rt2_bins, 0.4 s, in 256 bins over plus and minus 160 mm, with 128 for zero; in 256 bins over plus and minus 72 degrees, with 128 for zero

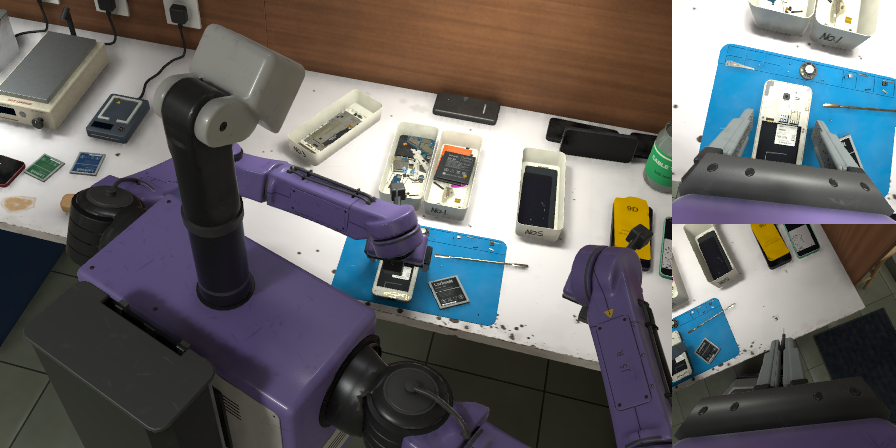R 462 -349 177, 49 4 -87, 9 -100 0, 7. L 470 -2 30, 44 17 -88, 36 -93 0, 82. Base. Camera -346 -445 1165, 54 39 -75, 58 -81 0

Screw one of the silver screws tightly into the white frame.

0 128 128 128 128 128 128 255 128 128 130 128 128 128 32 128 128 128
